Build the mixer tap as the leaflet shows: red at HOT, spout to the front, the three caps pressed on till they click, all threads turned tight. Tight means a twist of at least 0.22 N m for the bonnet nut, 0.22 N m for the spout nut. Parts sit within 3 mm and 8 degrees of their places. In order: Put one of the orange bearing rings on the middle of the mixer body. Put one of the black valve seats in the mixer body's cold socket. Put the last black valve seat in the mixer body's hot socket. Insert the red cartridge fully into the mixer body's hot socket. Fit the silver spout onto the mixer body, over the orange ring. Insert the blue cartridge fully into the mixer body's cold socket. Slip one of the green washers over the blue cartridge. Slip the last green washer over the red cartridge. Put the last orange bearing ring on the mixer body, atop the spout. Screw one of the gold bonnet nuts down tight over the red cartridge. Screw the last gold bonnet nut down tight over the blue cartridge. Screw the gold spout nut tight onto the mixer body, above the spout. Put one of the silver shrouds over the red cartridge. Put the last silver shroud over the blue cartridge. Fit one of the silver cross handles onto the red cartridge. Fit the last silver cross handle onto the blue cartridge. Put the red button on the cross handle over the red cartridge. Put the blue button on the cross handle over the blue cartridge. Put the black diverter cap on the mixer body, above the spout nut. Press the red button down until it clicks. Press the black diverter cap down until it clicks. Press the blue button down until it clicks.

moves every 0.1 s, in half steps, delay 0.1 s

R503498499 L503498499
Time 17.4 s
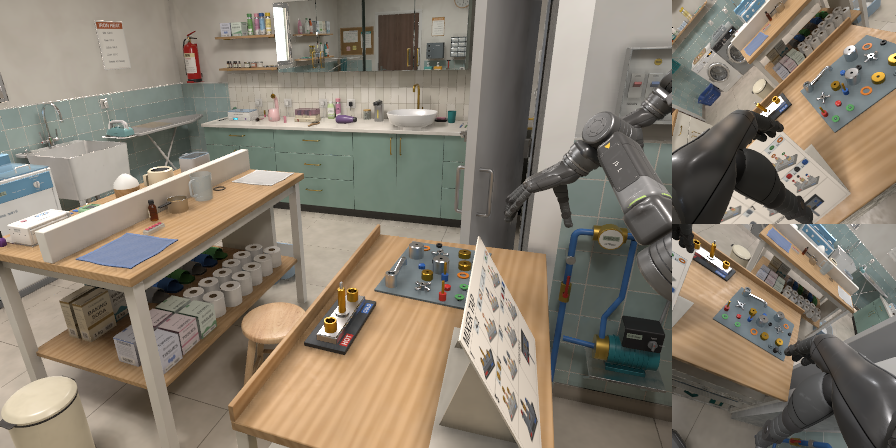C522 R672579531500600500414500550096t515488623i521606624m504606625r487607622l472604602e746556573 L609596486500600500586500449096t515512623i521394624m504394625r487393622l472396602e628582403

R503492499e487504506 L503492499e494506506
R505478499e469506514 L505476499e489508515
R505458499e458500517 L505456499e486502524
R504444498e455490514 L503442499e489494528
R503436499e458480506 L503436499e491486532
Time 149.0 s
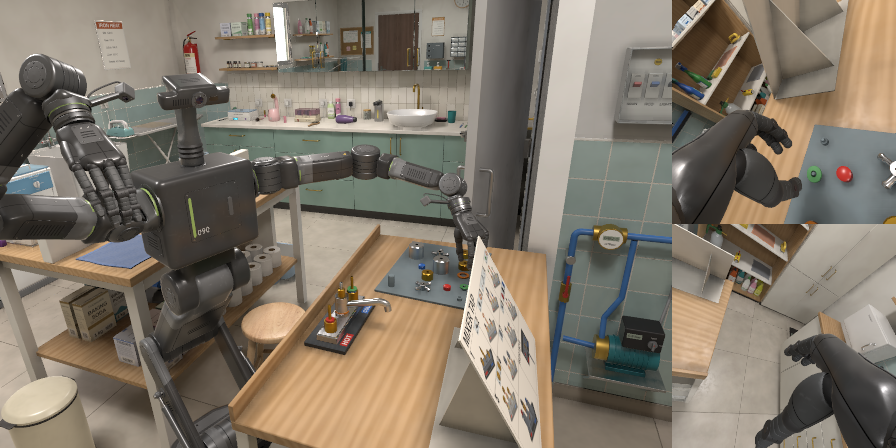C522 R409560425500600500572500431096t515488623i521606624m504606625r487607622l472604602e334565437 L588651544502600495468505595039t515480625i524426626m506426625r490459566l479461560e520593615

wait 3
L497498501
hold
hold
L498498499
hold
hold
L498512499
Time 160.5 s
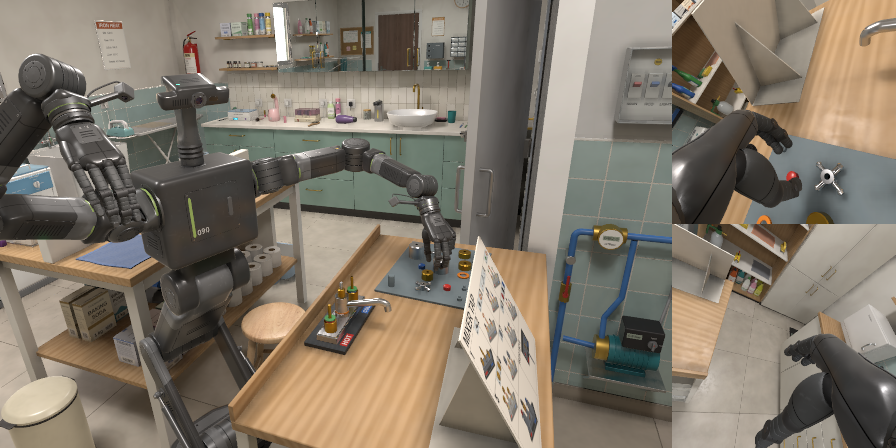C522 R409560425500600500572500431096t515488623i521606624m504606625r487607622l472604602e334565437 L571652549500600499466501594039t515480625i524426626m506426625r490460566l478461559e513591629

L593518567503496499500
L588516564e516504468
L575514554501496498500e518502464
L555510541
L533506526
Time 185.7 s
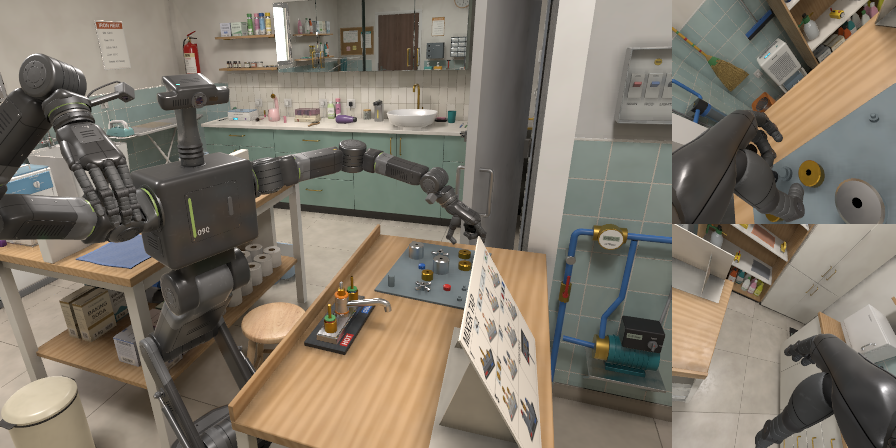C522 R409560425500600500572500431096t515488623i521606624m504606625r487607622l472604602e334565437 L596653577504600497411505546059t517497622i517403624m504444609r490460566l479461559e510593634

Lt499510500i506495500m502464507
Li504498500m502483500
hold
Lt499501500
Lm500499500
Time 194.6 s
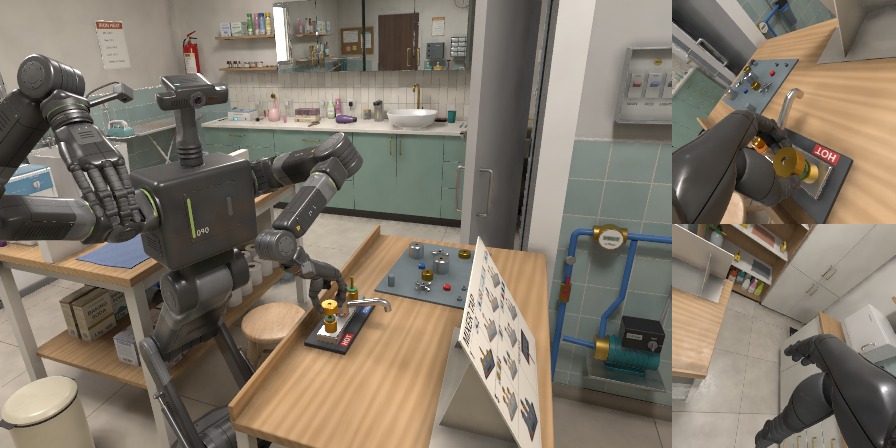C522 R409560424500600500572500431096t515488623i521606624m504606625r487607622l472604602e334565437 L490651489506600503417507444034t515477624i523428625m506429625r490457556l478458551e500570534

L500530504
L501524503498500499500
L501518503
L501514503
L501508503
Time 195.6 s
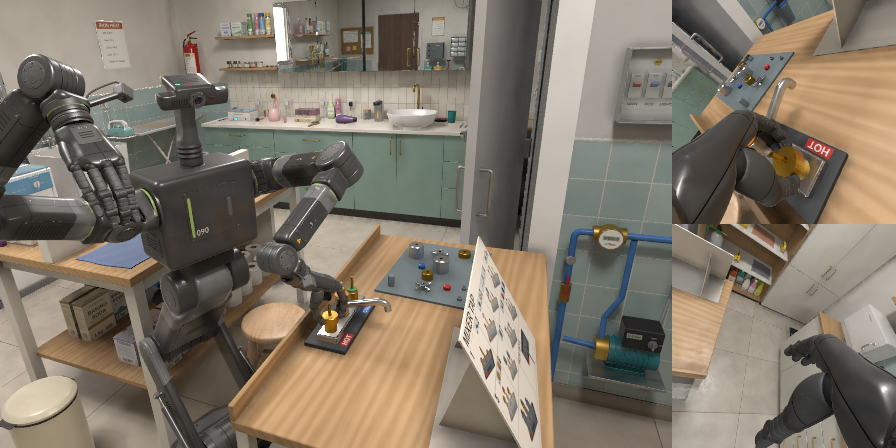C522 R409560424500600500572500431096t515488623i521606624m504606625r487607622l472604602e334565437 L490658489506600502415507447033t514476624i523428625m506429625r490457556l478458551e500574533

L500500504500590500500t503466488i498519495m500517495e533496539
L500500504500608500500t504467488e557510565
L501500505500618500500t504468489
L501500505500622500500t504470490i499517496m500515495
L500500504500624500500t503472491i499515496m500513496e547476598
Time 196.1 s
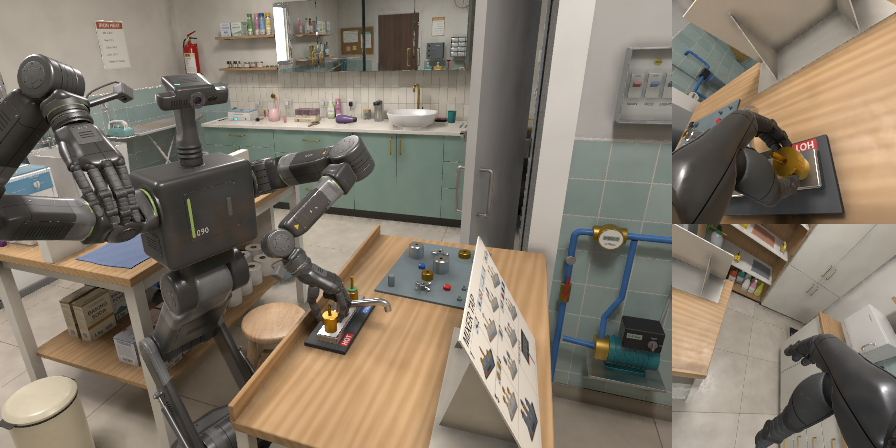C522 R409560425500600500572500431096t515488623i521606624m504606625r487607622l472604602e334565437 L490658490506600497407506537033t514477624i524429625m506429625r490457556l478458551e510572547

L500500504500622500500t503475493i499513497m500511497
L500500504499622502500t503478494i498512497m500510497e549510625
L501500505499622502500t503480495i499511497m500509497
L501500505499618502500t502482495e521490597
L500502504500608500500t502483496i499511498m500508498
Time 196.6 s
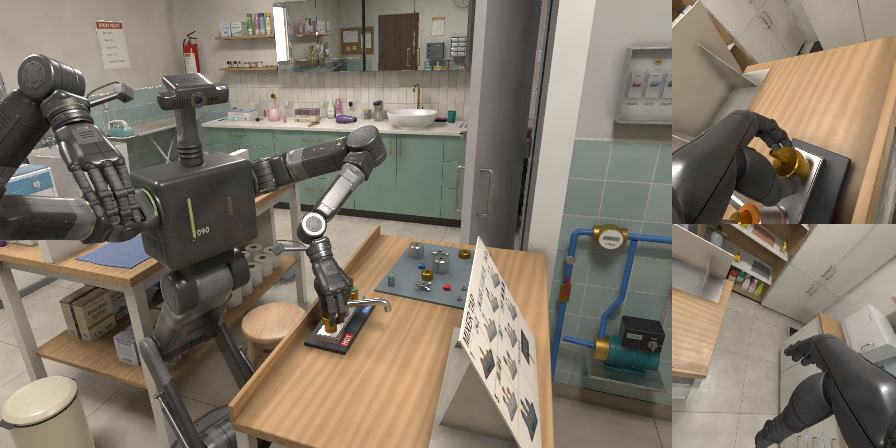C522 R409560424500600500572500431096t515488623i521606624m504606625r487607622l472604602e334565437 L490658490500600494479506598033t515476624i524428625m506429625r490457556l478458551e520570574

L500500504499584502500t501480495i498513497m500510497
L499500502499554502500t502475492i498515496m500513495e483460493
L499500502499530502500t502473492i498516496
L498500503500520500500t503473492m500513496
L500500504502518501500t503472491i499516496m500514496e484474479
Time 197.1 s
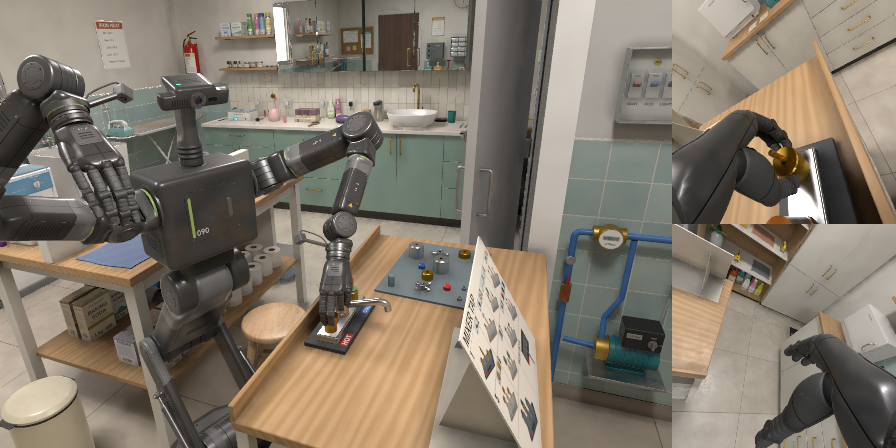C522 R409560424500600500572500431096t515488623i521606624m504606625r487607622l472604602e334565437 L490658490498600494517506598033t514476624i523428625m506429625r490457556l478458551e516561573

L500500504502518501500e488482484
L501500503500516500500e496494491
L502500501500516500500t504474492m500514495e507510504
L501500503500518500500e515526513
L499500502499520502500t503476493i498514497m500512496
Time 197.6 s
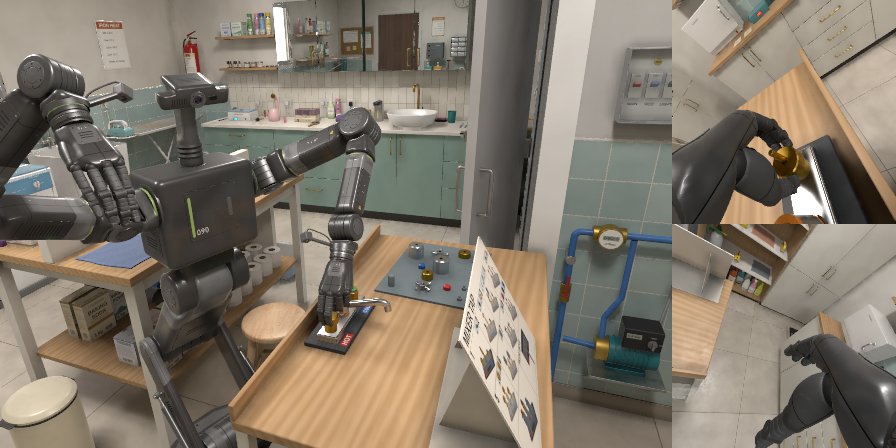C522 R408560424500600500572500431096t515488623i521606624m504606625r487607622l472604602e334565437 L491658490497600494530506595033t515476624i524429625m506429625r490457556l478458551e516560572

L498500503500522500500t502477493e528554532
L498500503500520500500i498513497m500511497
L498500503500520500500t503478494
L501500503500534500500m500510497
L501500503500558500500i498512497
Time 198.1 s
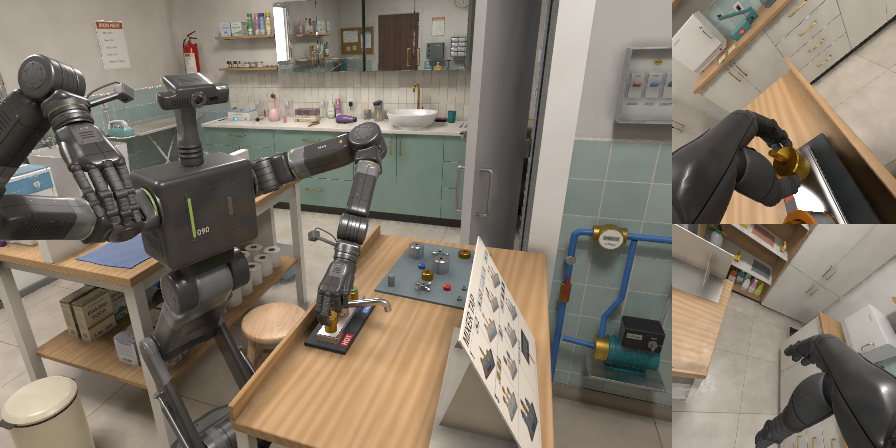C522 R409560424500600500572500431096t515488623i521606624m504606625r487607622l472604602e334565437 L491658490496600495549506587033t515477624i524429625m507429625r490457556l478458551e522574579

L501500503500580500500t502479495
L501500503500598500500
L501500503500610500500e493562424
L502500501499620502500
L502500501500622500500e469524385
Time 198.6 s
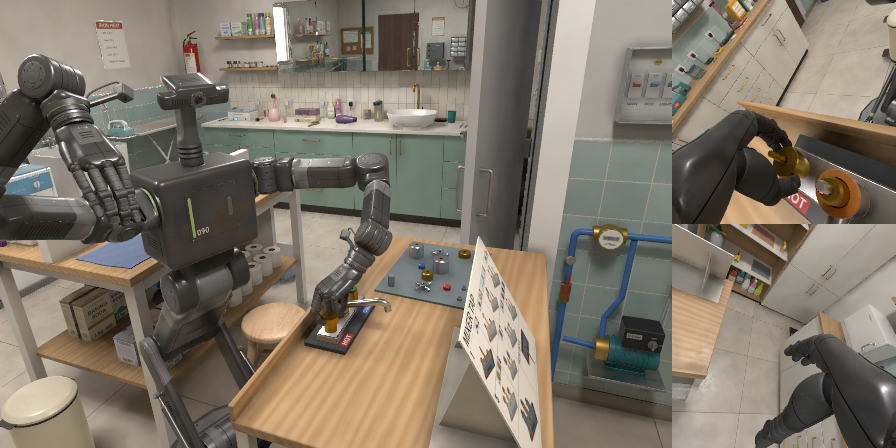C522 R409560424500600500572500431096t515488623i521606624m504606625r487607622l472604602e334565437 L491658490494600499595506532033t515477624i523428625m507429625r490457556l478458551e522593569

L502500501500624500500
L502500501501624498500e447504375
L502500501503624499500e439494385
L500500500501624498500e437482397
L500500500501622498500
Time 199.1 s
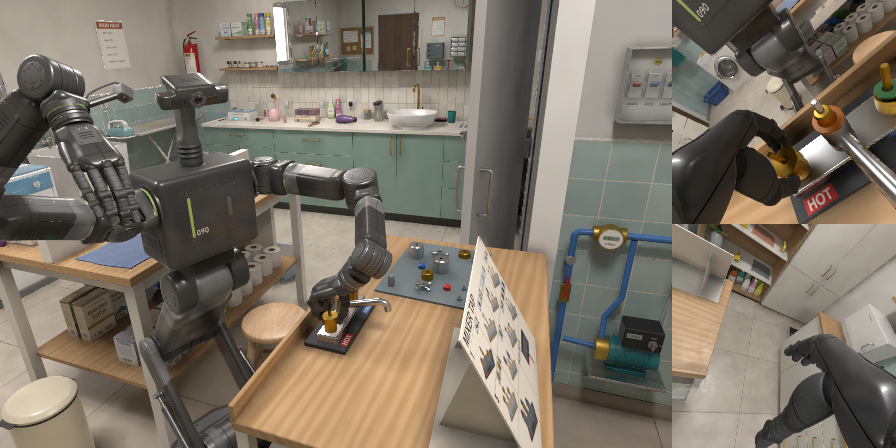C522 R409560424500600500572500431096t515488623i521606624m504606625r487607622l472604602e334565437 L491658489496600505571507430033t515477624i523428625m507429625r490457556l478458551e511594542

L499500502501620498500e448486434
L501500503501608498500
L501500503501592498500e470480467
L501500503501558498500
hold
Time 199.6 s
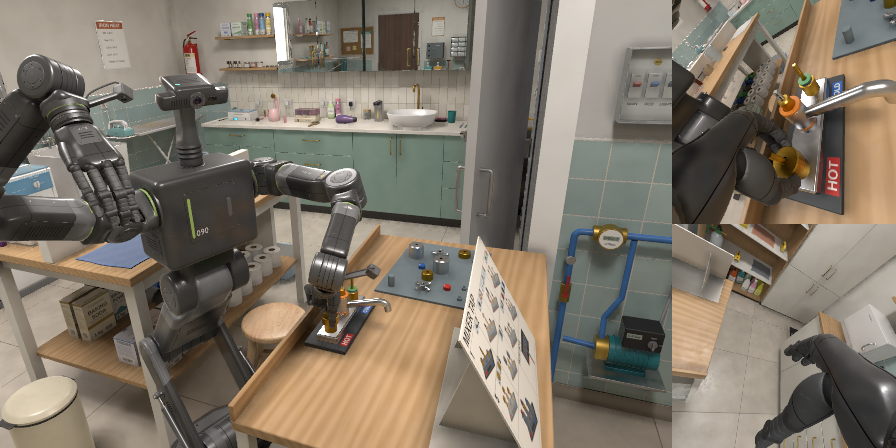C522 R408560424500600500572500431096t515488623i521606624m504606625r487607622l472604602e334565437 L490658489501600507510507401033t515477624i523428625m507429625r490457556l478458551e502590532

L503500502500506500500
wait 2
Lt501487497i500507498m500506498
L502498501t500498500i500501500m500501500
Lt500501500i500499500m500499500
Lt500502500i499499500m500499500
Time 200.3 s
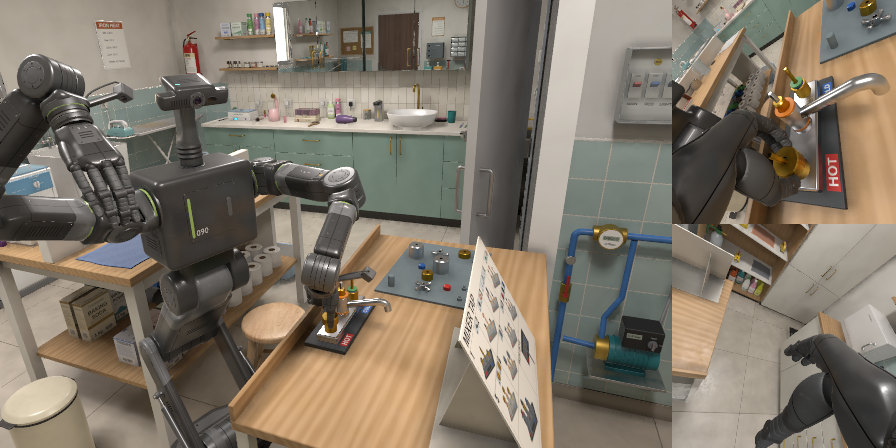C522 R409560424500600500572500431096t515488623i521606624m504606625r487607622l472604602e334565437 L491658489501600507507507401037t514478625i523427626m506427626r490457556l478458551e502590532

Lt500502500i500498500m500498500
L501498503498496499500t501502500i500498500m500498500
L501498503498474499500t501507500i500493500m500493500r500502502l500501501
L501498503500446500500i500495500r500503504l501503503
L502500504500414500500i500497500m500497500r500502507l501502505e522514526
L503498506500392500500l500501503
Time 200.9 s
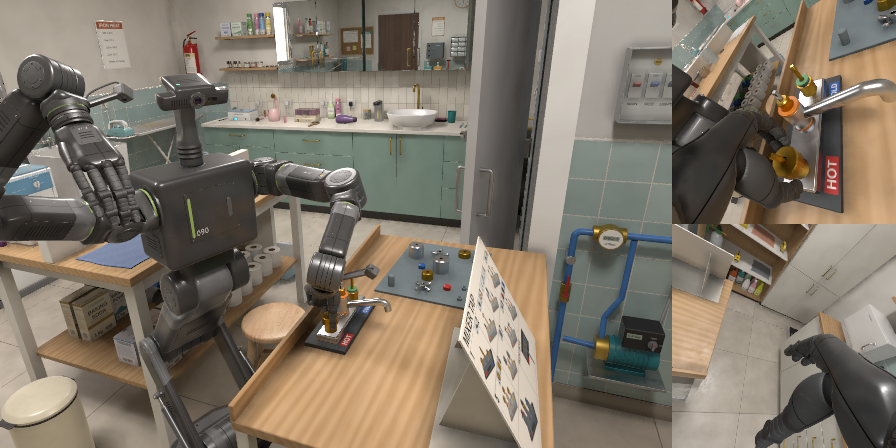C522 R409560424500600500572500431096t515488623i521606624m504606625r487607622l472604602e334565437 L491658489499600507536507407051t515485625i523420626m506420626r490460560l479461554e504592534

L503498506500382500500r500500504l500500502e548510562
L503498506499378502500l500500502
L501498505499378502500r500500502e558500595
L500498507500378500500r500500502
L499496506498378499500t500499500r500500502l501500502e551484617
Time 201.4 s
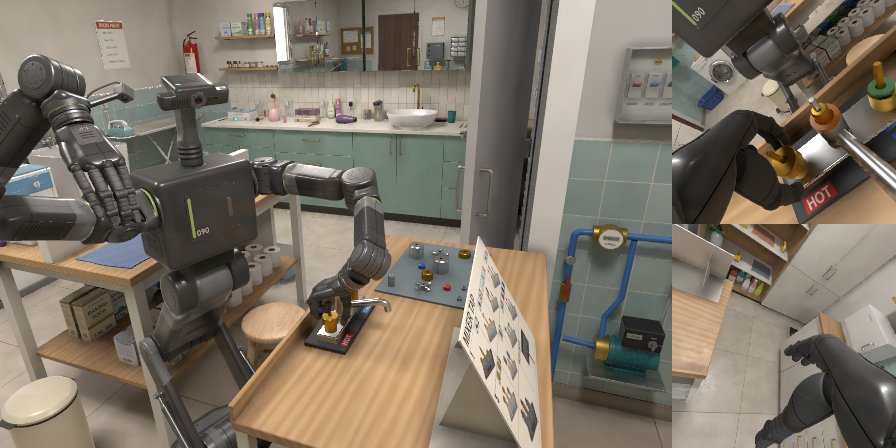C522 R409560424500600500572500431096t515488623i521606624m504606625r487607622l472604602e334565437 L491658490494600504597506478051t515486625i523420626m506421626r490460565l478461557e517593553

L497496505498378499500
L497496505497378501500e533474620
L497498505497382501500l500500501
Re500500500 L497498505497392501500e509444581
L495496504498404499500
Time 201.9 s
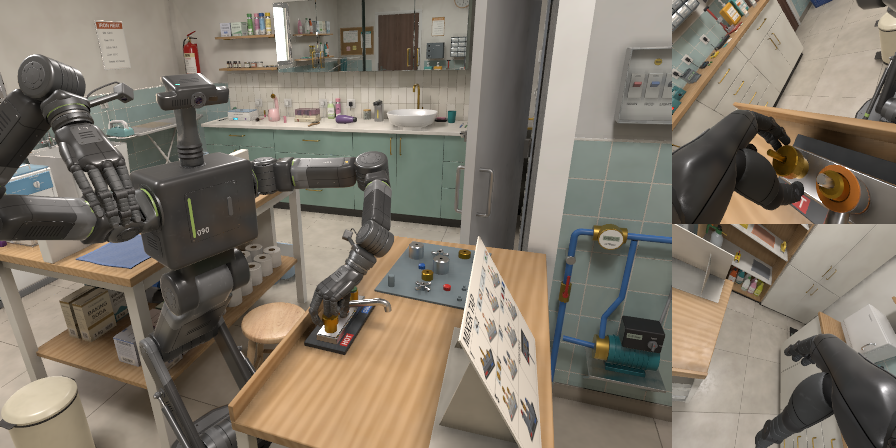C522 R409560424500600500572500431096t515488623i521606624m504606625r487607622l472604602e334565437 L491658490495600498573506568050t515485625i523420626m506421626r490460566l479461559e523586578

L495496504498418499500
L496496502497442501500
L497496501497462501500
L498498499500476500500e474430469
L502498501500478500500e469430462
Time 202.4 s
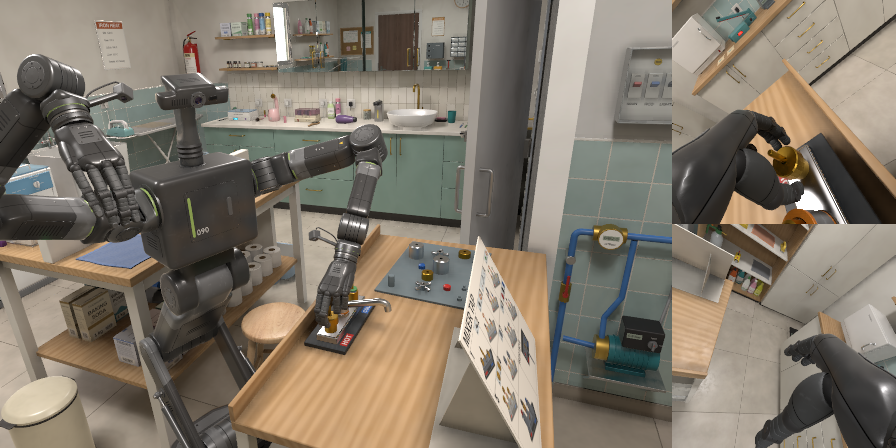C522 R409560424500600500572500431096t515488623i521606624m504606625r487607622l472604602e334565437 L490658490497600494536506593050t515485625i523420626m506421626r490460566l479461559e519568577

L503500502500478500500e468438463
L497500505502480501500e481466480
L493500505502482501500
L496498502500480500500
L503498502498478499500
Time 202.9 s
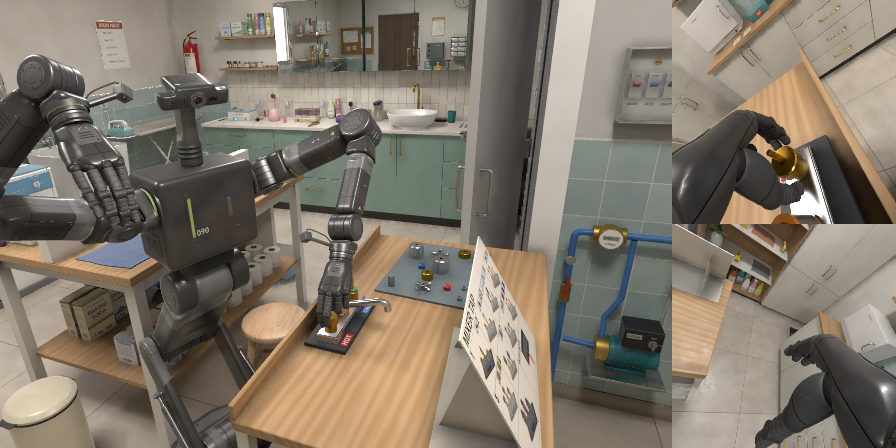C522 R408560424500600500572500431096t515488623i521606624m504606625r487607622l472604602e334565437 L490658490497600495521506598050t515485625i523420626m506421626r490460566l479461559e518564575

L506498501498476499500
L503496502500478500500
L499498502500464500500
L497498501500436500500
L497500501500410500500e512562479
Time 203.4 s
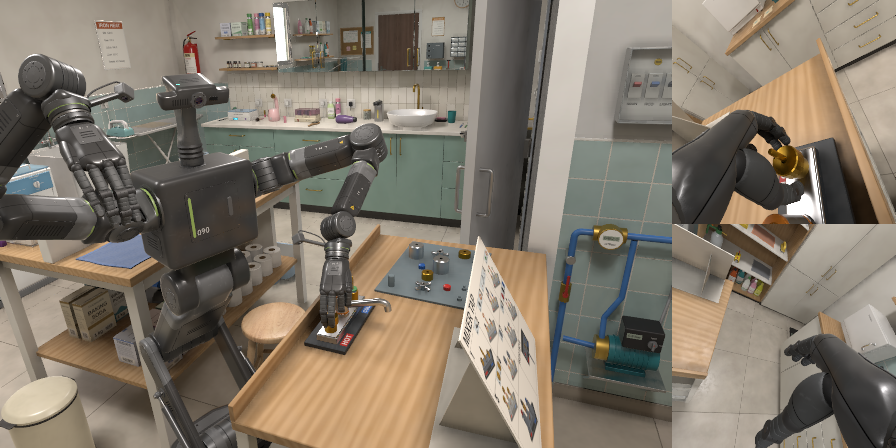C522 R409560424500600500572500431096t515488623i521606624m504606625r487607622l472604602e334565437 L490658490499600494500506600050t515485625i523420626m506421626r490460566l479461559e522577581

L498496499498390499500
L499498497498382499500e485528397
L498498496498378499500
L499498497501378498500e460518369
L498500499503378499500
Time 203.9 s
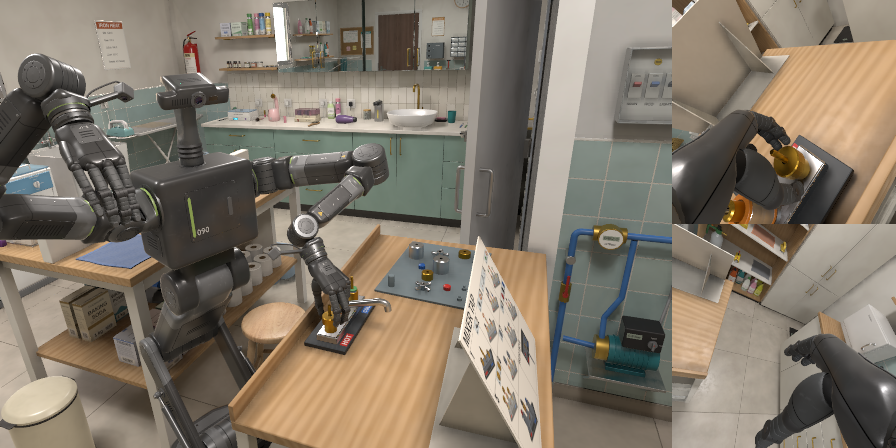C522 R409560424500600500572500431096t515488623i521606624m504606625r487607622l472604602e334565437 L490657490504600494422507562050t515485625i523420626m506421626r490460566l479461559e519585560

L499500502503378499500e443506382
L499500502503376499500e439494394
L500498500503380499500e442484412
L500500500503396499500e447476431
L500498500501420498500e461476452
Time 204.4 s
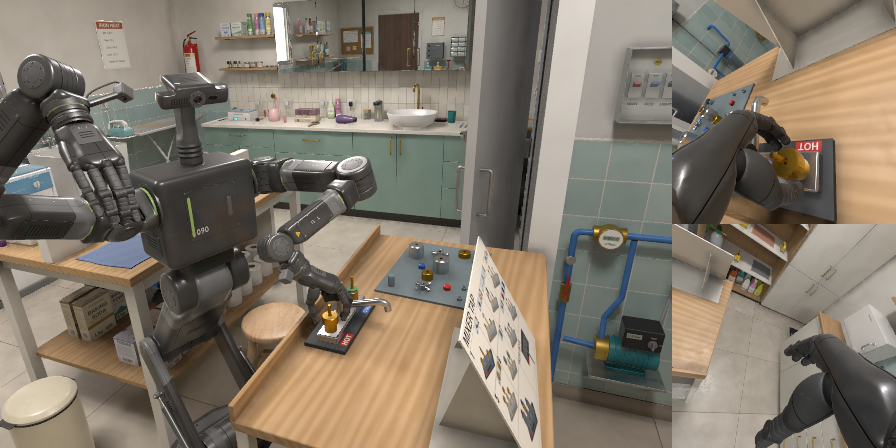C522 R408560424500600500572500431096t515488623i521606624m504606625r487607622l472604602e334565437 L490658489506600502408506462050t515485625i523420626m506421626r490460566l479461559e507585538

L502496501501454498500
L500500504500480500500
hold
hold
Lm500501500
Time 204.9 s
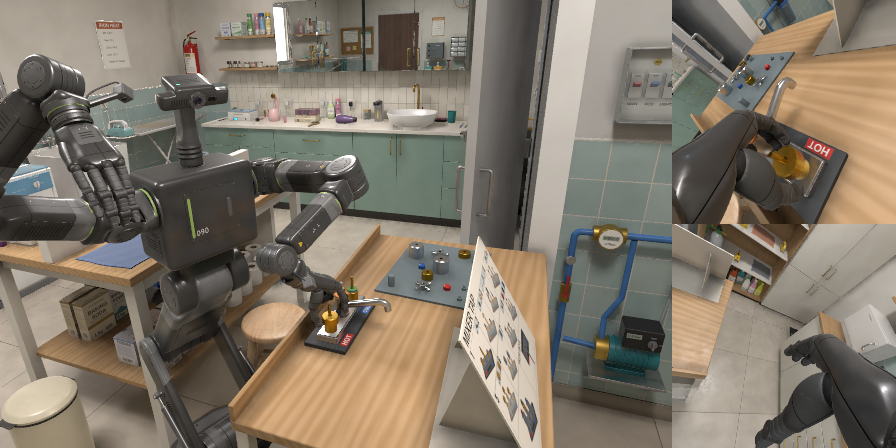C522 R409560424500600500572500431096t515488623i521606624m504606625r487607622l472604602e334565437 L490658489507600503418507444050t515485625i523420626m506421626r490460566l479461559e504583535

L501500503501502503500t500494500i501506500m500507500
L502502504500502504500t500489500i501511500m500508500
Lt500487498i500506499m500506498r500500499l500500499
L502500504t499500500i500502500m500502500r500501500l501500500
Lt500493498i499505499m500504499
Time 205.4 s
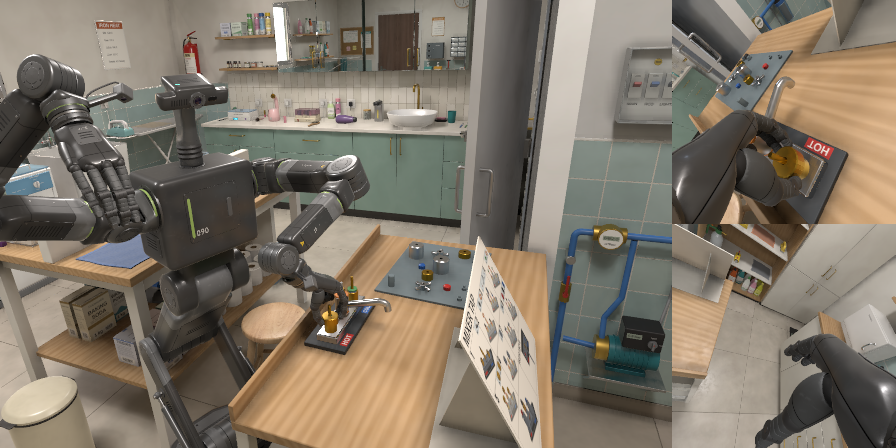C522 R409560424500600500572500431096t515488623i521606624m504606625r487607622l472604602e334565437 L490658489505600503417505445036t515479624i524428625m506428625r490460566l479461559e505584535

Lt502473492i498515497m499513496r500500498l500500499
Lt505456481i497523493m499522491r500500497l500500497
Lt506453478i497525492m499523490r500500497
Lt506456480i498524492m500521491r500500497l501499497
L501498503499504502500t505460483i498522493m500519492r500500497
L501498503499526502500t504465487i498519495m500516494r500500497l501499498
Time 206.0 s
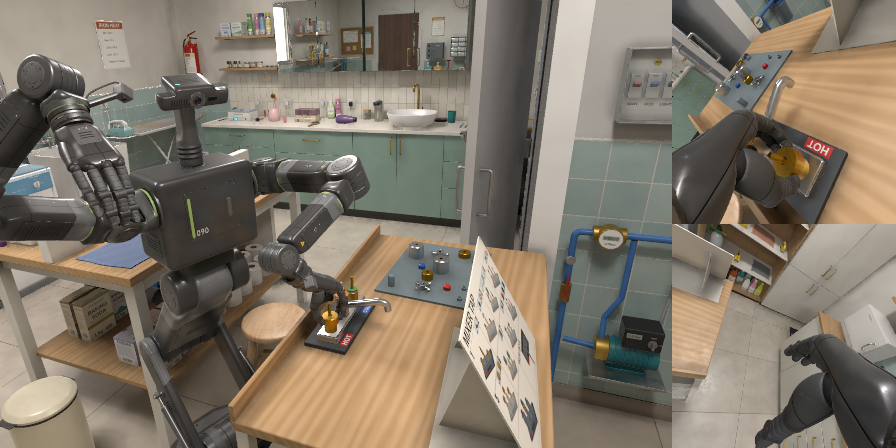C522 R408560424500600500572500431096t515488623i521606624m504606625r487607622l472604602e334565437 L490658489505600503417505445032t515477624i524430625m506430625r490460562l479460556e505584536

L501498503500554500500t503472491i497515496m499513496r500500497l500500498
L501498503500586500500t503479494i498511497m499510497l500500498e520464534
L502500504500606500500t502484496i498509498m500507498r500499497l500500498
L502500504500620500500t501487497i499508498m500506498l500499498
L501500503500622500500i499507499m500505499e542464584
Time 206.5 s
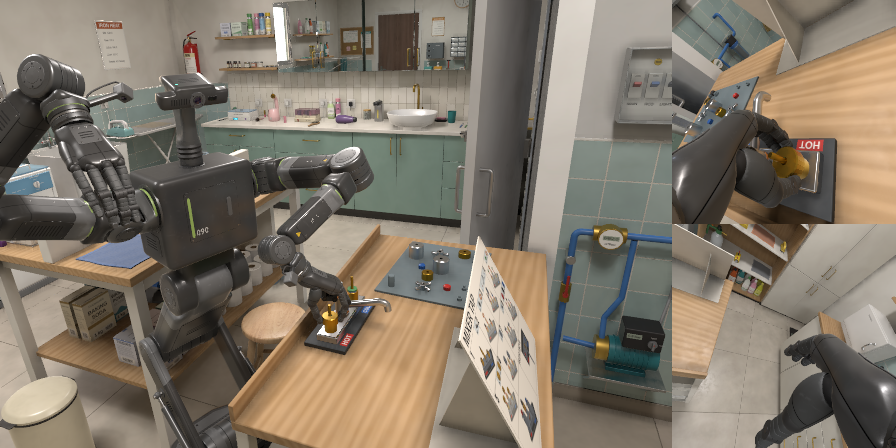C522 R408560424500600500572500431096t515488623i521606624m504606625r487607622l472604602e334565437 L490658490505600500401505510034t516478624i524429625m506430625r490460558l479460552e510577545

L501498503500622500500t501481496i499509498m500507498r499499499l500499499
L501498503500622500500t502473493i499513497m500511497l500499499e541476606
L501500503499622502500t502470491i498515496m500513496r500498499
L502500504499620502500e526482604
L502500504499614502500t502473492m500512496
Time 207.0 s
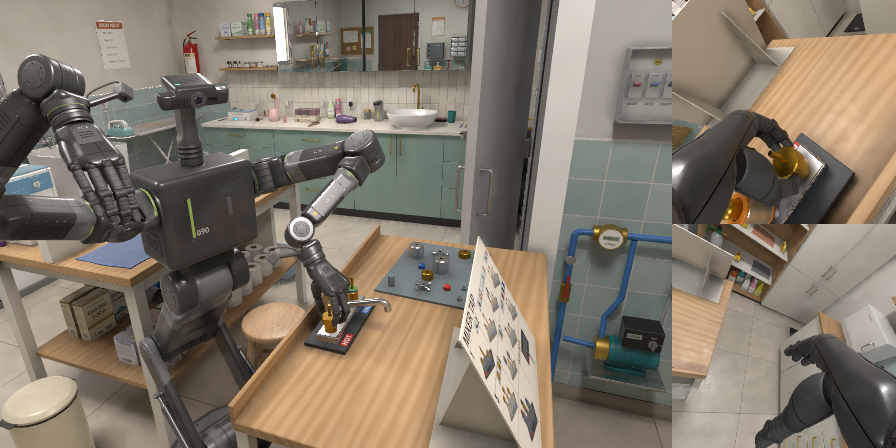C522 R409560424500600500572500431096t515488623i521606624m504606625r487607622l472604602e334565437 L490658490503600497445504583033t516477624i524429625m506430625r490458556l478458551e519572569

L501500503500608500500t502474492i499514496m500511496e490446538
L501500503499584502500t501476493i499514497
L501498503499554502500t501477493i499513497m500511496
L501498503499530502500t501478494m500510497e482468483
L501500503500520500500
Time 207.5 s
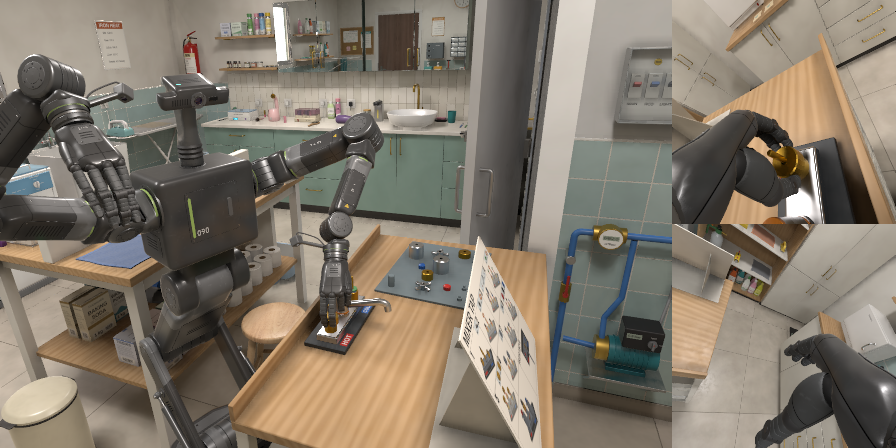C522 R409560424500600500572500431096t515488623i521606624m504606625r487607622l472604602e334565437 L490658490500600496512504599033t515477624i525429625m506430625r490457556l478458551e516561572

L501500503502520501500t501479494i498512497e487480483
L501500503502520501500e490486485
L502500501500518500500t501480495m500510497e501502498
L503498502498518499500e512518511
L502498501498520499500e522536522
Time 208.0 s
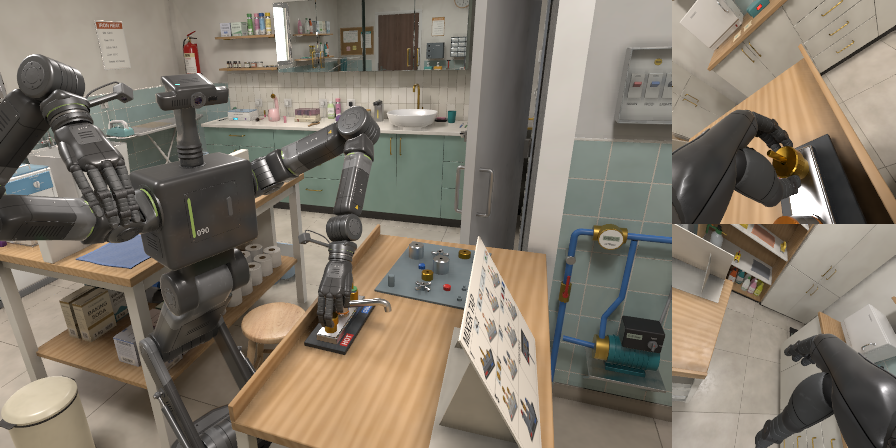C522 R408560424500600500572500431096t515488623i521606624m504606625r487607622l472604602e334565437 L491658490499600496527504596033t515477624i524429625m506430625r490457556l478458551e515559570

L499500502500522500500t501478494
L499500502500522500500
L501498503500520500500
L501500503500528500500
L502500501500550500500e524586523
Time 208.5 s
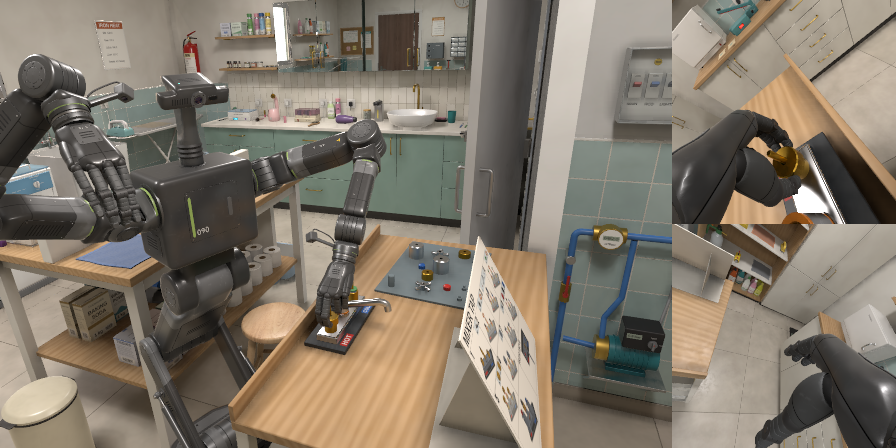C522 R409560424500600500572500431096t515488623i521606624m504606625r487607622l472604602e334565437 L491658490498600496544504590033t515478624i524429625m506430625r490457556l478458551e521572577

L502500501500570500500
L502498501499588502500
L502500501499604502500
L502500501499618502500e487558414
L502500501500624500500
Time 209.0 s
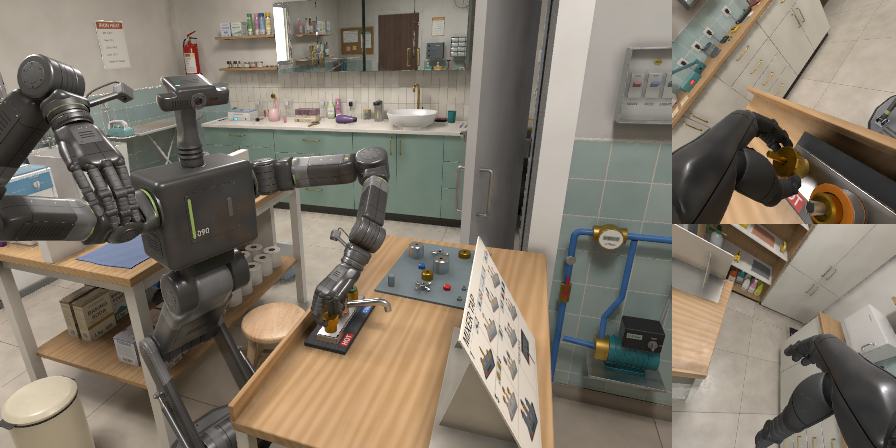C522 R409560424500600500572500431096t515488623i521606624m504606625r487607622l472604602e334565437 L491658490496600498592505538033t515477624i524429625m506430625r490457556l478458551e523592570

L502498501500624500500e463516384
L502500501500622500500
L500500500501622498500e445496386
L499500502501622498500e441486397
L499498502499624497500
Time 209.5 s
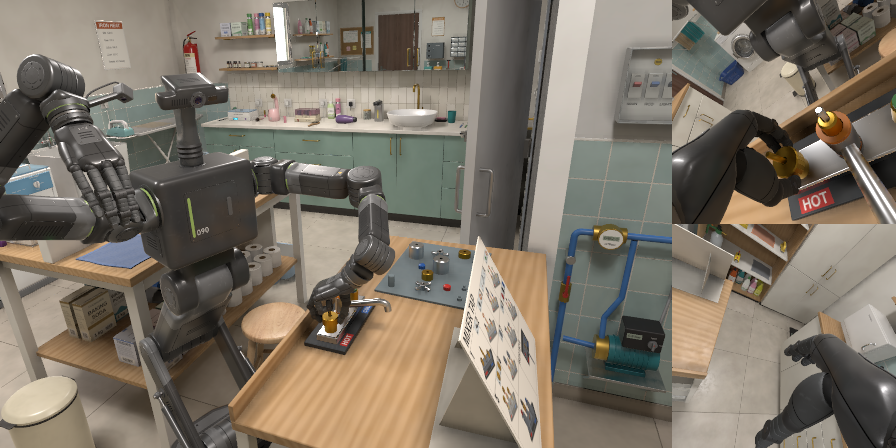C522 R409560424500600500572500431096t515488623i521606624m504606625r487607622l472604602e334565437 L491658489495600502588505453033t515477624i524429625m506430625r490457556l478458551e512594545

L499498502501624498500e446486425
L501500503501616498500
L501498503501600498500e466478460
L501498503499572497500
L501498503499540497500
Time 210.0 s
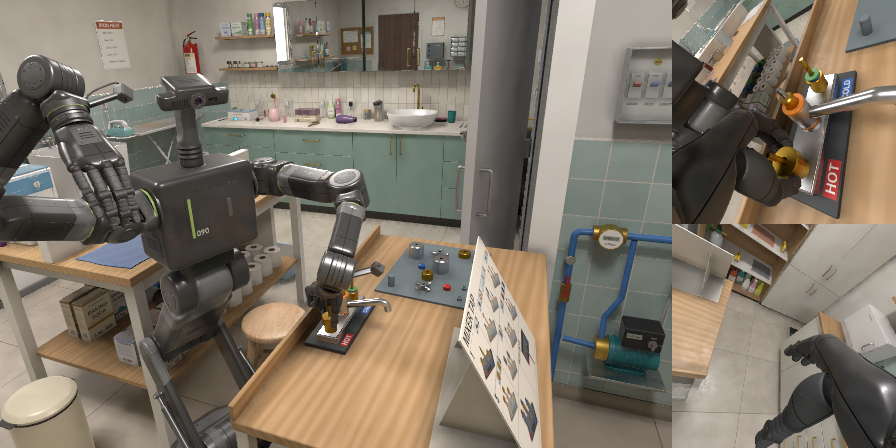C522 R408560424500600500572500431096t515488623i521606624m504606625r487607622l472604602e334565437 L490658489498600505517505402033t516477624i524429625m506430625r490457556l478458551e504590533

hold
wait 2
Lt500487497i499507498m500506498
Lt500499500i500501500m500501500
L501496503t500501500i500499500m500499500
Lt500501500i500499500m500499500
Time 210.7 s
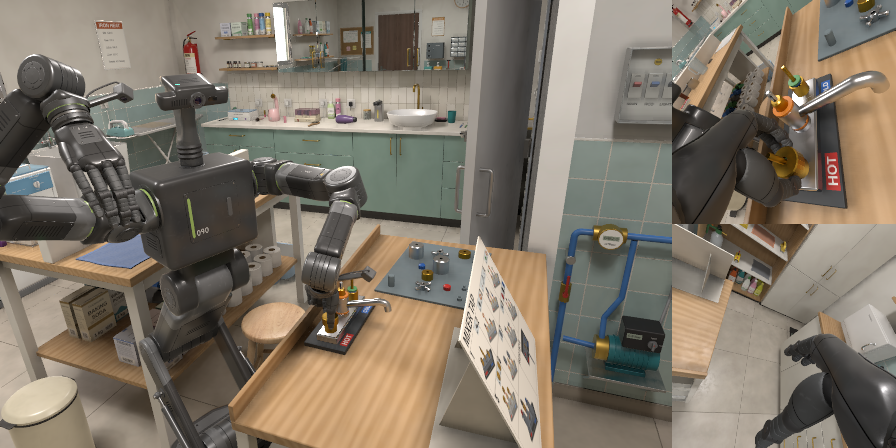C522 R409560424500600500572500431096t515488623i521606624m504606625r487607622l472604602e334565437 L490658489500600505506505400036t515479624i525428625m506429626r490457556l478458551e503590533

Lt500502500i500498500m500498500
L501498503500496500500t500502500i500497500m500498500
L501498503500474500500t500507500i500493500m500492500r500502502l500501501
L501498503500446500500t500505500i499495500m500494500r500502506l501502506
L502500504500412500500r500500505l500501504e524518527
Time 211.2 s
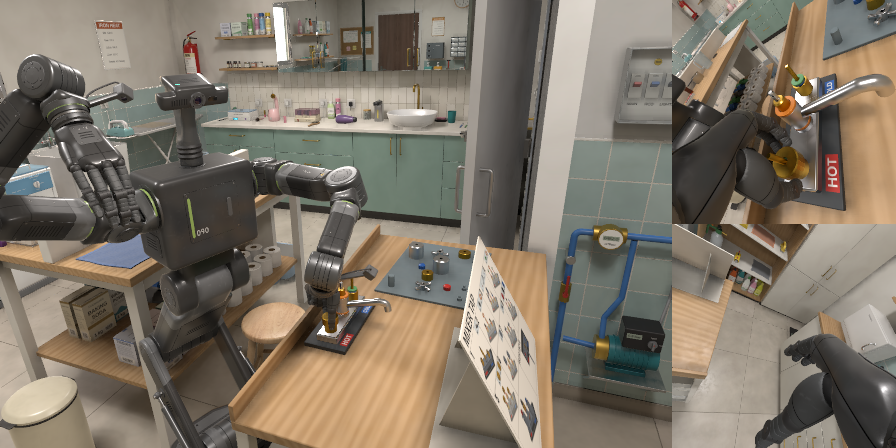C522 R408560424500600500572500431096t515488623i521606624m504606625r487607622l472604602e334565437 L491658489499600505521505402048t515485624i524421625m506421626r491459558l478460553e504591534

L502500504500392500500r500500503l500501503
L502500504500380500500r500500502l500500502e545508562
L501496503498378499500
L500496504498378499500r499500503
L500498504497380501500l500500502e554498602
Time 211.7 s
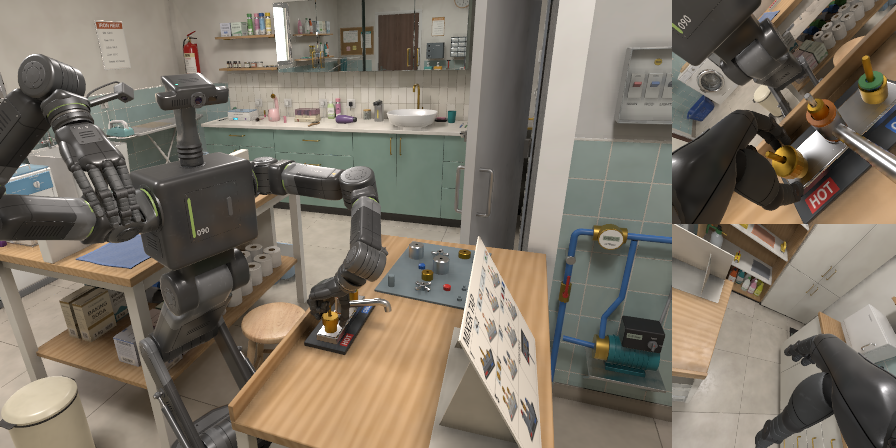C522 R409560424500600500572500431096t515488623i521606624m504606625r487607622l472604602e334565437 L491658489497600502595504468050t515485624i524421625m506421626r490459564l478460557e514594548

L500498504497378501500
L500498504497378501500r500500502e540478615
L500496504497378501500l501500501
L497496505497380501500r500501501e520456599
L497496505497394501500l501501501
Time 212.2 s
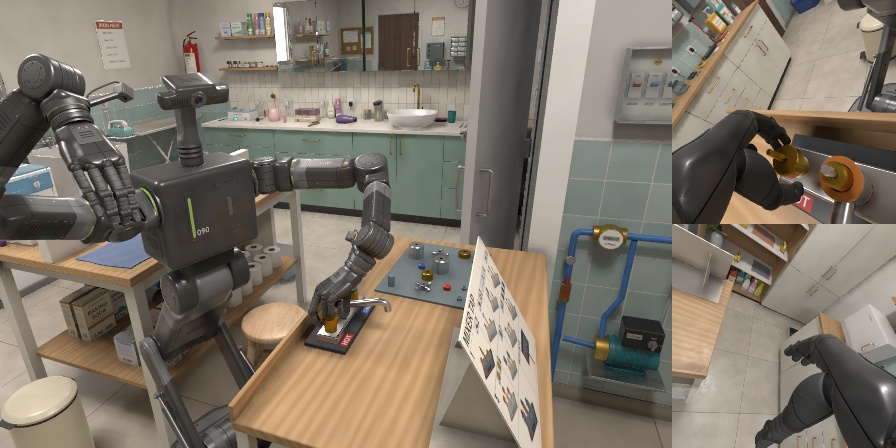C522 R409560424500600500572500431096t515488623i521606624m504606625r487607622l472604602e334565437 L491658490497600499585504553050t515485624i524421625m506421626r490459566l479460559e523589573

L496498502498406499500e497426542
L497498501498420499500e483402506
L497498501499440502500
L496496502499460502500
L499498502499474502500
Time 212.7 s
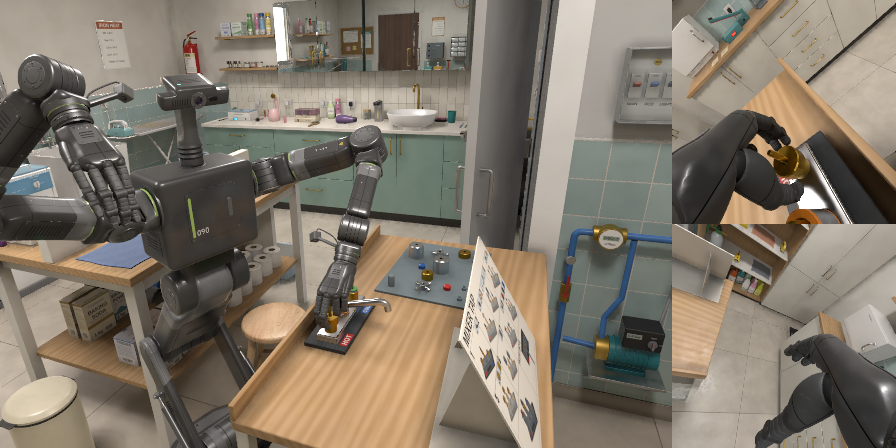C522 R408560424500600500572500431096t515488623i521606624m504606625r487607622l472604602e334565437 L491658490498600496540504592050t515486624i524421625m506421626r490460566l479461560e520570576

L502498501500478500500e468432463
L503498502500478500500e468440463
L497498505502478501500e481468480
L494500506502478501500
L498500503500478500500
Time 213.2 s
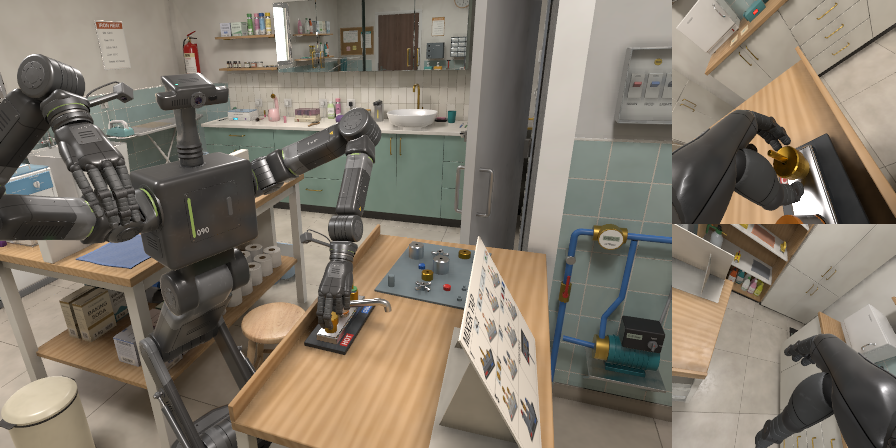C522 R408560424500600500572500431096t515488623i521606624m504606625r487607622l472604602e334565437 L490659490498600497522504598050t515486624i524421625m506421626r490460566l479461560e516561572

L504498500498476499500
L504496500498476499500
L502498501500470500500
L499498502501446498500
L499500502500420500500e514560492
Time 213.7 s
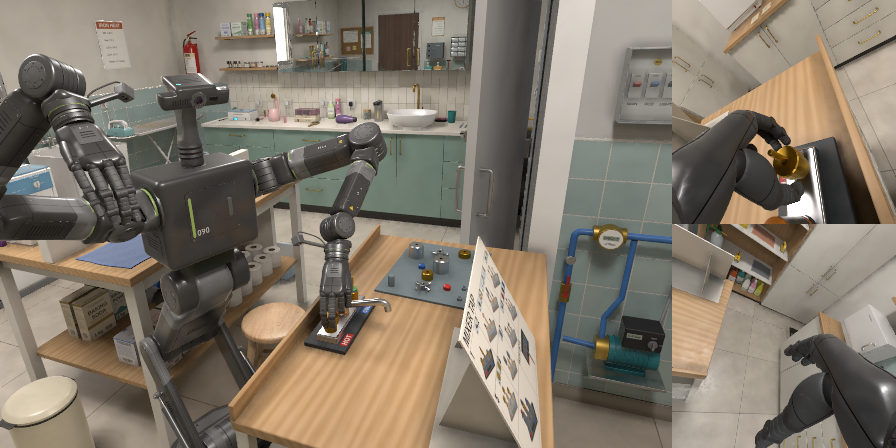C522 R409560424500600500572500431096t515488623i521606624m504606625r487607622l472604602e334565437 L490659490500600497492503600050t515486624i524421625m506421626r490460566l479461560e521573578

L500498500498396499500
L500496500498386499500e489530418
L498498499498380499500
L498498499501378498500e467520380
Re500498500 L499500502501376498500e455512377
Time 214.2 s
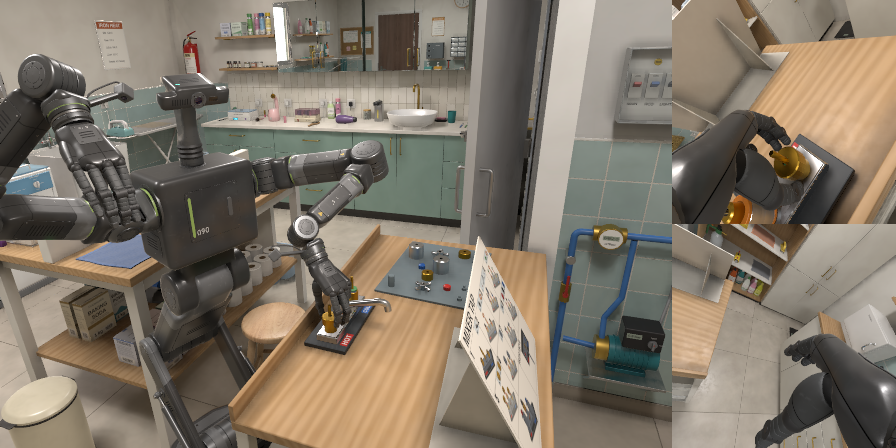C522 R408560424500600500572500431096t515488623i521606624m504606625r487607622l472604602e334565437 L491658489503600497415504553050t515486624i524421625m506421626r490460566l479461560e519583561

L499500502503376499500e447510382
L499500502503376499500e449516400
L499500502503378499500e450520414
L498500503503390499500e455504433
L499498502501408498500e459490447
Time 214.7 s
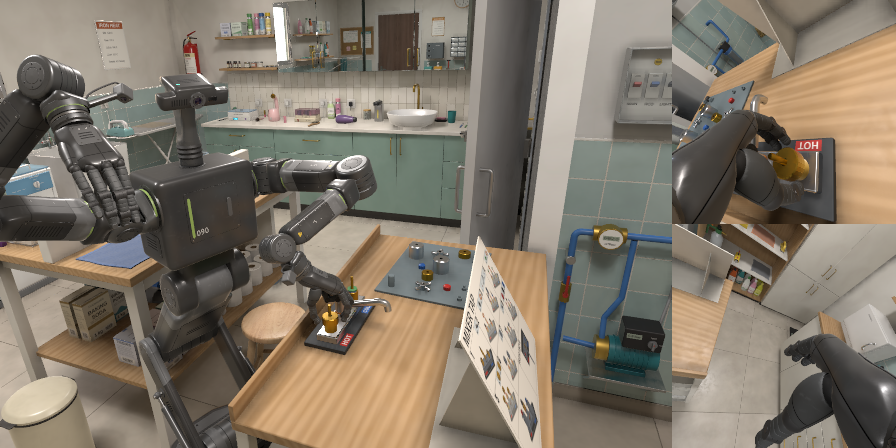C522 R409560424500600500572500431096t515488623i521606624m504606625r487607622l472604602e334565437 L490658490504600502408505462050t515486624i524421625m506421626r490460566l479461560e508586540

L501496503500440500500e474486469
L501498503500472500500
hold
L501498503500500500500
hold
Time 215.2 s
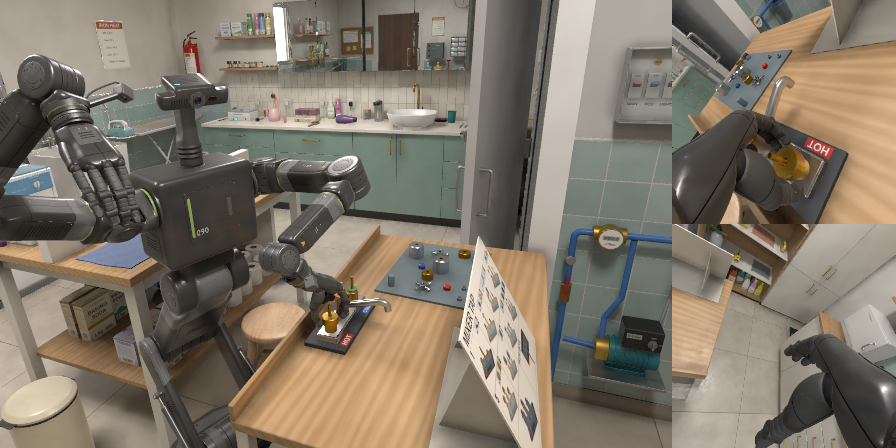C522 R409560424500600500572500431096t515488623i521606624m504606625r487607622l472604602e334565437 L491658490504600503417505445050t515486624i524421625m506421626r490460566l479461560e505584536

Lt500496500i500504500m501505500
L499500502500500500500t500490500i500510500m501510500
L499502502500498500500t500492499i500504500m500504499
Lt499500500m500502500
Lt500492498i500505499m500506498
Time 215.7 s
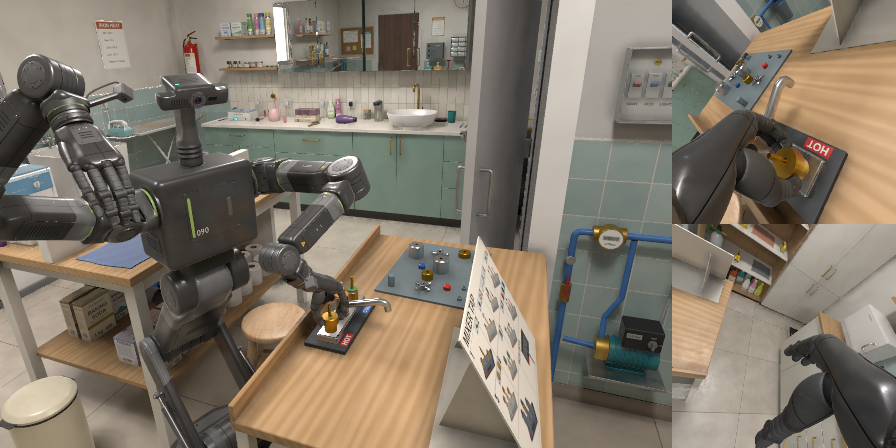C522 R409560424500600500572500431096t515488623i521606624m504606625r487607622l472604602e334565437 L490659489504600503417505444038t515479624i524426625m506427625r490460566l479461560e505584535

Lt502472492i499516496m499516495r500500498l500500498
Lt505455480i497525492m499524490r500500497
Lt506453478i497525492m499524490l501500497
Lt506455479r500500497
Lt506458482i497522493m499522491r500500497l501499497
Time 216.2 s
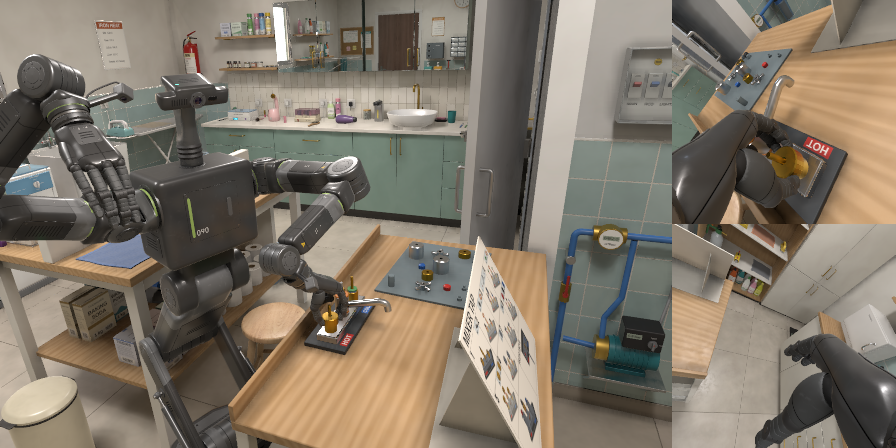C522 R409560424500600500572500431096t515488623i521606624m504606625r487607622l472604602e334565437 L490659489504600503417505444032t514476624i525430625m506430625r490460563l479461556e505585535

L501498503500508500500t505464486i497519495m499519493
L500498504500532500500t504471491i497515496m500515495r500500497l500500498
L500498504500562500500t503478494i498512497m501512496l500500498e511474520
L500498504500592500500t501484496i498509498m501509497r500499497l500500498
L501498503500610500500t499488497i499507498m501506498l500499498
